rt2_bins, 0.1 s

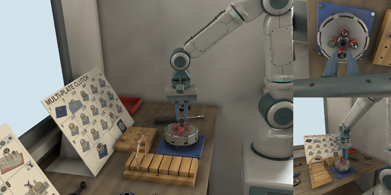R 398 43 931, -1 -1 -100, 97 22 -1, 18. Base. Camera 230 1056 1402, 27 -90 -35, -96 -26 -6

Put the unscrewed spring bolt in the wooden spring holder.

0 128 128 128 128 128 128 253 128 128 128
